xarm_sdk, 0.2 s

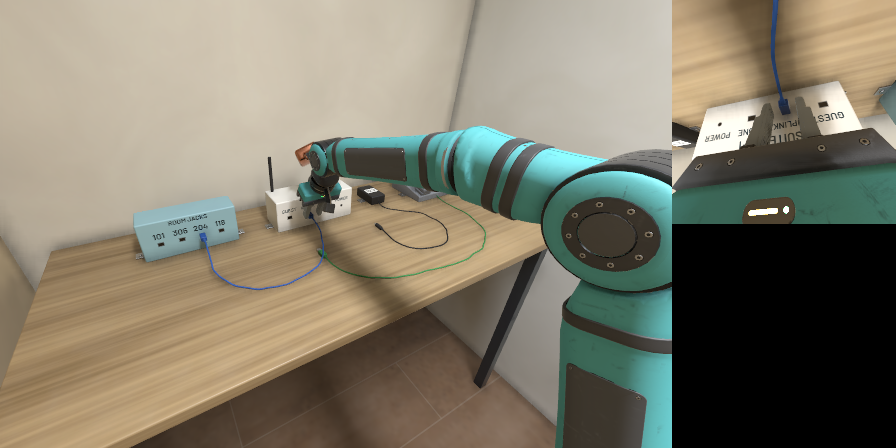R 847 -227 66, 43 -15 -89, 33 94 0, 32. Camera 280 341 498, 55 -66 -51, -76 -65 2
arm.set_servo_cartesian([846.7, -227.5, 66.0, -179.9, 27.3, 161.0])
arm.set_gripper_position(246)

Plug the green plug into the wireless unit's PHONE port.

arm.set_servo_cartesian([800.0, -201.9, 80.7, -179.9, 27.2, 161.9])
